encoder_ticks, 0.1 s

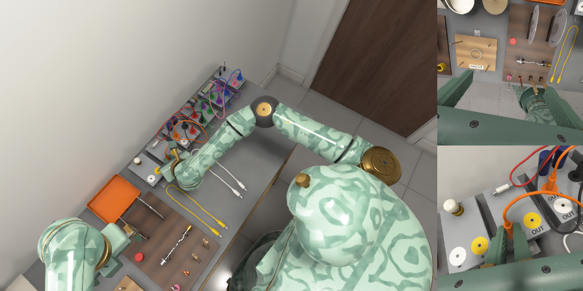R joints 106 -4 -118 81 -154 85 85, 622 33 49, 71 -11 -70, -15 -99 1, 11. L joints -4 125 37 111 164 -112 75, 416 329 314, 0 0 -100, 0 -100 0, 110. Torso joints 238. Base. Camera 215 220 974, 30 -34 -89, -74 -67 0
3260,2002,700,2965,297,3012,3019,11,2000,3472,2472,3307,3912,769,2899,110,238,0,0,2048

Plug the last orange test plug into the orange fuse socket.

3261,2004,701,2969,297,3013,3020,21,2000,3472,2472,3308,3911,770,2899,110,238,0,0,2048
